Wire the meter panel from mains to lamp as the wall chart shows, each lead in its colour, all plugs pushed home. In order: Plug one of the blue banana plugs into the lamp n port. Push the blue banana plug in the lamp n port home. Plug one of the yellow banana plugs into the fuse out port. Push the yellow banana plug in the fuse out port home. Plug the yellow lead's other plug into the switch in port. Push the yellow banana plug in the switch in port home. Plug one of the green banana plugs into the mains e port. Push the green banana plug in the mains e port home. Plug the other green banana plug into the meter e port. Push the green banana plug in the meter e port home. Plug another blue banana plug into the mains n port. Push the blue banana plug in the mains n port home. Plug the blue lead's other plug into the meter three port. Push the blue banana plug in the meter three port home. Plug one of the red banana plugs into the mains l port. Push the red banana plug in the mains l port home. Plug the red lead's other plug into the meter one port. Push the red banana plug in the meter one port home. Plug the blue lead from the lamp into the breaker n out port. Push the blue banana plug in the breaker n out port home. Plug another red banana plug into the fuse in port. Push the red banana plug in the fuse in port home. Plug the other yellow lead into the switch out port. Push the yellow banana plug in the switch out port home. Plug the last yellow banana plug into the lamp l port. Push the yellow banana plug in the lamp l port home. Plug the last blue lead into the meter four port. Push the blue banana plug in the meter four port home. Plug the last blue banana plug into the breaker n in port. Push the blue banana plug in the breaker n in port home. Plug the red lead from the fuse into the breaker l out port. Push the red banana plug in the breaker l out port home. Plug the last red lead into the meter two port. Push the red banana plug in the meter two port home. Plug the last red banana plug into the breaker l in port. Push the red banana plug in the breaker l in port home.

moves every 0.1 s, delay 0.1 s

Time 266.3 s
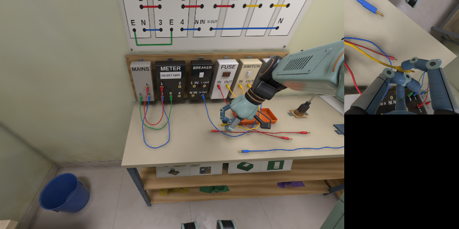C545 R555606340467594502406467498018t500528602i511502631m489502631e555513262

R527480506501518499500
R527480506501518499500
R527481506500518499500
R526483507500518498500
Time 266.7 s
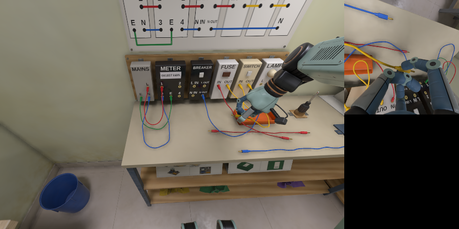C545 R568596343470595513408468524018t500528602i511502631m489502631e555511258

R525486509501518498500
R525489511501518498500
R526493513500518499500
R525497516500518499500
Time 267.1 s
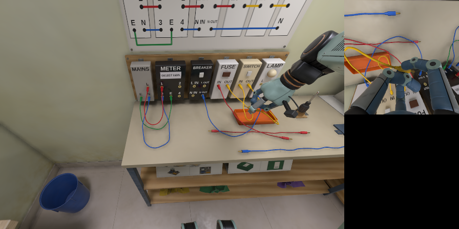C545 R581590348477595521420469551018t500528602i511502631m489502631e557512259

R524501518501518498500
R523504520501518498500
R523506521500518498500
R523508522500518498500
